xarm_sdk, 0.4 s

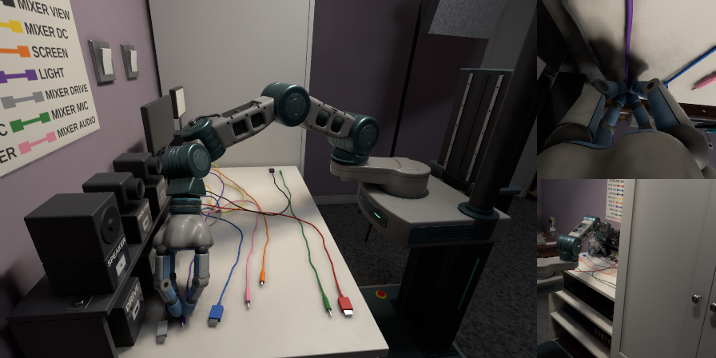R 665 348 27, 3 56 -83, -77 54 34, 2, tips 0 -11 160, 12 0 160, 0 10 159, -10 0 159. Base. Camera 553 721 430, -10 -91 -40, -99 10 1
arm.set_servo_cartesian([665.3, 348.4, 26.8, 157.7, 26.4, -135.4])
arm.set_gripper_position(11)
arm.move_thumb(0.0, -11.2, 159.5)
arm.move_index(12.4, 0.0, 159.7)
arm.move_middle(0.0, 9.9, 158.9)
arm.move_ring(-10.3, 0.0, 159.3)
base.move(0.0, 0.0, 0.0)

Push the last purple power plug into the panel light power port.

arm.set_servo_cartesian([664.9, 350.0, 26.6, 157.6, 26.3, -135.4])
arm.set_gripper_position(0)
arm.move_thumb(0.0, 23.3, 131.9)
arm.move_index(-34.1, 0.0, 116.1)
arm.move_middle(0.0, -34.2, 116.4)
arm.move_ring(35.3, 0.0, 116.1)
